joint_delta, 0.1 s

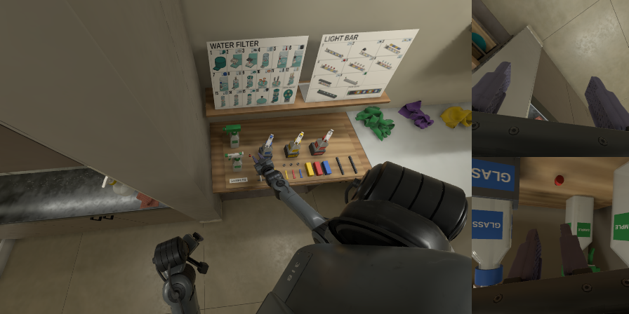R joints -17 -3 22 75 4 3 -6, 386 -462 965, 76 -43 -49, 39 90 -20, 26. L joints -10 7 -30 120 2 -107 29, 310 91 1148, 0 0 -100, 0 100 0, 94. Torso joints 774. Base. Head -50 65. Camera 199 -47 1886, 28 -33 -90, -77 -64 0

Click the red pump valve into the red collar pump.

R606458558373544525583500 L500499501500500500499500
